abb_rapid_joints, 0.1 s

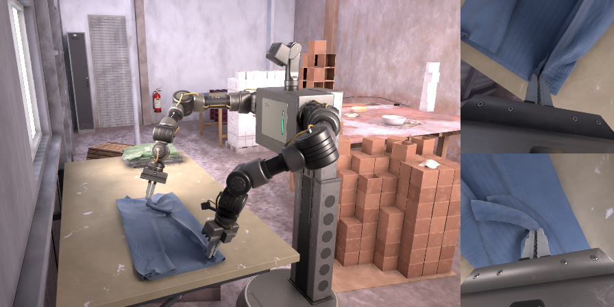R joints 93 19 -121 80 -38 -4 -103, 672 -127 859, 36 24 -90, 92 -28 29, 3. L joints 91 54 -117 97 -42 -4 -122, 566 367 837, 29 -21 -93, -92 -32 -21, 3. Torso joints 734. Base. Camera 914 1344 1467, -38 -88 -27, -92 39 0
T_ROB_R: MoveAbsJ [93.4,18.7,-121.3,79.7,-38.1,-4.3,-103.2], vmax, fine, tool0;
T_ROB_R: g_MoveTo 3.0;
T_ROB_L: MoveAbsJ [90.8,54.2,-117.3,96.5,-42.3,-4.2,-122.3], vmax, fine, tool0;
T_ROB_L: g_MoveTo 2.6;
Set_torso [734.1];
Set_base [0.0,0.0,0.0];

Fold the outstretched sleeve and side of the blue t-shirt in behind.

T_ROB_R: MoveAbsJ [91.7,18.6,-121.4,78.4,-36.6,-5.0,-104.2], vmax, fine, tool0;
T_ROB_R: g_MoveTo 0.0;
T_ROB_L: MoveAbsJ [90.0,54.4,-117.3,96.7,-40.9,-5.4,-122.9], vmax, fine, tool0;
T_ROB_L: g_MoveTo 0.0;
Set_base [0.1,0.0,0.0];
